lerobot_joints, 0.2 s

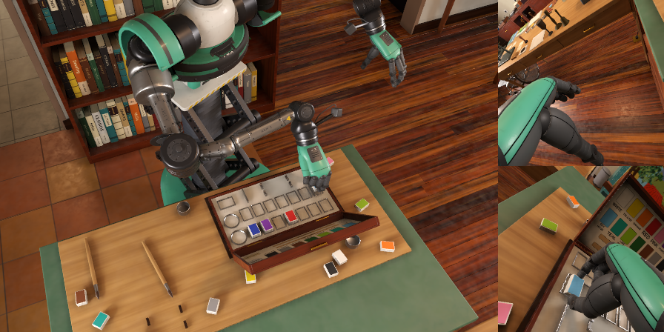R joints 73 28 -75 103 32 -98 89, 534 -60 52, 1 0 -100, 92 -39 1, 18, tips 15 22 124, 15 66 125, 7 45 63, -10 42 56, -22 42 51. L joints 94 94 -82 128 70 -63 39, 448 342 149, 1 0 -100, -100 -1 -1, 96, tips 15 12 123, 21 -106 124, 4 -106 125, -13 -107 122, -28 -104 102. Torso joints 241. Base. Camera 903 -722 1075, -42 44 -79, 72 69 0
{"right_j1.pos": 72.8, "right_j2.pos": 27.8, "right_j3.pos": -74.8, "right_j4.pos": 102.9, "right_j5.pos": 31.8, "right_j6.pos": -98.3, "right_j7.pos": 88.6, "right_grip.pos": 19, "right_thumb_x.pos": 15.0, "right_thumb_y.pos": 22.3, "right_thumb_z.pos": 124.5, "right_index_x.pos": 15.0, "right_index_y.pos": 65.9, "right_index_z.pos": 125.3, "right_middle_x.pos": 6.9, "right_middle_y.pos": 44.5, "right_middle_z.pos": 62.9, "right_ring_x.pos": -9.6, "right_ring_y.pos": 42.0, "right_ring_z.pos": 56.0, "right_little_x.pos": -21.8, "right_little_y.pos": 41.7, "right_little_z.pos": 51.2, "left_j1.pos": 93.6, "left_j2.pos": 94.3, "left_j3.pos": -82.0, "left_j4.pos": 128.2, "left_j5.pos": 70.1, "left_j6.pos": -63.0, "left_j7.pos": 39.2, "left_grip.pos": 100, "left_thumb_x.pos": 15.1, "left_thumb_y.pos": 12.0, "left_thumb_z.pos": 123.1, "left_index_x.pos": 21.1, "left_index_y.pos": -105.7, "left_index_z.pos": 124.2, "left_middle_x.pos": 4.0, "left_middle_y.pos": -106.2, "left_middle_z.pos": 125.3, "left_ring_x.pos": -12.5, "left_ring_y.pos": -106.9, "left_ring_z.pos": 121.6, "left_little_x.pos": -28.1, "left_little_y.pos": -104.4, "left_little_z.pos": 102.2, "t1.pos": 241.2, "forward.pos": 0.0, "left.pos": 0.0, "turn_left.pos": 0.0}

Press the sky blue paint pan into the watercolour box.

{"right_j1.pos": 72.5, "right_j2.pos": 27.9, "right_j3.pos": -74.3, "right_j4.pos": 102.4, "right_j5.pos": 32.2, "right_j6.pos": -97.9, "right_j7.pos": 88.7, "right_grip.pos": 3, "right_thumb_x.pos": 16.0, "right_thumb_y.pos": 37.8, "right_thumb_z.pos": 121.3, "right_index_x.pos": 17.1, "right_index_y.pos": 51.9, "right_index_z.pos": 121.4, "right_middle_x.pos": 6.9, "right_middle_y.pos": 44.5, "right_middle_z.pos": 62.8, "right_ring_x.pos": -9.7, "right_ring_y.pos": 42.1, "right_ring_z.pos": 55.7, "right_little_x.pos": -21.2, "right_little_y.pos": 40.8, "right_little_z.pos": 52.0, "left_j1.pos": 93.6, "left_j2.pos": 94.3, "left_j3.pos": -82.0, "left_j4.pos": 128.2, "left_j5.pos": 70.1, "left_j6.pos": -63.0, "left_j7.pos": 39.2, "left_grip.pos": 100, "left_thumb_x.pos": 15.1, "left_thumb_y.pos": 12.0, "left_thumb_z.pos": 123.1, "left_index_x.pos": 21.1, "left_index_y.pos": -105.7, "left_index_z.pos": 124.2, "left_middle_x.pos": 4.0, "left_middle_y.pos": -106.2, "left_middle_z.pos": 125.3, "left_ring_x.pos": -12.5, "left_ring_y.pos": -106.9, "left_ring_z.pos": 121.6, "left_little_x.pos": -28.1, "left_little_y.pos": -104.4, "left_little_z.pos": 102.2, "t1.pos": 241.2, "forward.pos": 0.0, "left.pos": 0.0, "turn_left.pos": 0.0}
